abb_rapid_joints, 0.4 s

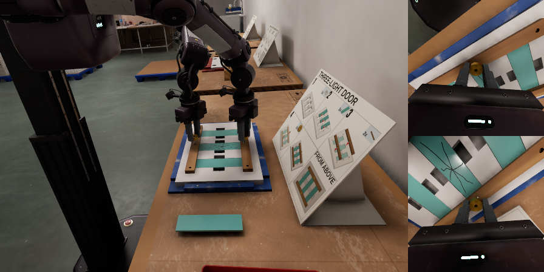R joints 85 -9 -131 55 -53 17 -162, 524 29 61, 0 0 -100, 59 81 0, 27. L joints 68 22 -103 101 -73 -24 131, 346 44 61, 0 0 -100, 60 80 0, 27. Torso joints 806. Base. Camera 465 -772 489, -9 88 -46, 99 5 -9
T_ROB_R: MoveAbsJ [85.3,-9.5,-130.8,55.2,-53.1,17.3,-161.7], vmax, fine, tool0;
T_ROB_R: g_MoveTo 26.6;
T_ROB_L: MoveAbsJ [67.9,22.0,-103.2,101.4,-72.7,-24.4,131.2], vmax, fine, tool0;
T_ROB_L: g_MoveTo 26.6;
Set_torso [805.9];
Set_base [0.0,0.0,0.0];

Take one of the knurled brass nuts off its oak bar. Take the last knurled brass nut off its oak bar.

T_ROB_R: MoveAbsJ [87.5,0.7,-128.0,66.0,-53.2,12.0,-154.9], vmax, fine, tool0;
T_ROB_R: g_MoveTo 14.0;
T_ROB_L: MoveAbsJ [72.5,32.7,-107.4,107.1,-68.1,-22.2,100.8], vmax, fine, tool0;
T_ROB_L: g_MoveTo 14.0;
Set_base [0.0,-0.1,0.0];
